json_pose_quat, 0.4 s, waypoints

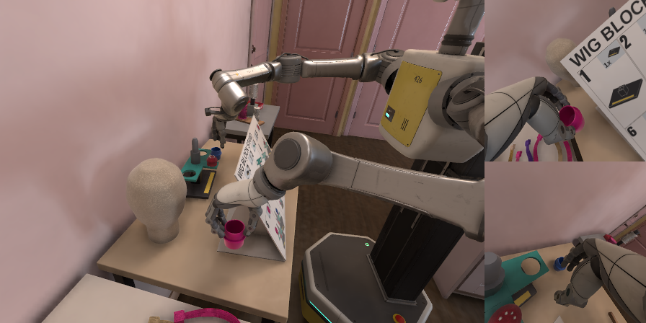R 723 -60 149, 2 -1 -100, 44 -90 2, 50, tips 13 17 134, 25 83 135, 7 84 135, -11 84 131. L 596 406 169, 0 0 -100, -99 16 0, 38, tips 14 -23 134, 25 -78 135, 6 -77 135, -11 -72 131. Base. Camera 556 786 558, 7 -86 -50, -99 -11 5
{"right": {"position": [0.723, -0.060, 0.149], "rotation": [0.008, 0.974, 0.227, 0.009], "gripper": 0.050, "thumb": [0.013, 0.017, 0.134], "index": [0.025, 0.083, 0.135], "middle": [0.007, 0.084, 0.135], "ring": [-0.011, 0.084, 0.131]}, "left": {"position": [0.596, 0.406, 0.169], "rotation": [0.002, -0.647, 0.762, -0.001], "gripper": 0.038, "thumb": [0.014, -0.023, 0.134], "index": [0.025, -0.078, 0.135], "middle": [0.006, -0.077, 0.135], "ring": [-0.011, -0.072, 0.131]}, "base": [0.000, 0.000, 0.000]}

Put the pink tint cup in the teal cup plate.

{"left": {"position": [0.689, 0.351, 0.275], "rotation": [0.011, -0.559, 0.829, 0.000], "gripper": 0.023, "thumb": [0.014, -0.034, 0.132], "index": [0.024, -0.071, 0.134], "middle": [0.006, -0.073, 0.134]}}
